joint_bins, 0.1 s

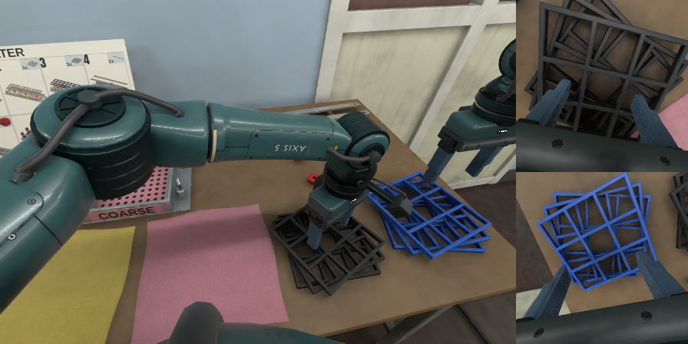R joints 84 86 -75 109 -88 99 -157, 371 -438 140, 0 0 -100, 0 100 0, 82. L joints 95 -24 -104 66 -79 78 -66, 355 -205 49, -1 0 -100, -44 90 1, 76. Torso joints 265. Base. Head -12 43. Camera 110 -17 458, 72 -15 -68, -20 -98 0

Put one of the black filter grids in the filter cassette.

128 128 128 128 128 128 128 190 127 128 127 128 128 127 128 175 128 128 128 128 128 128
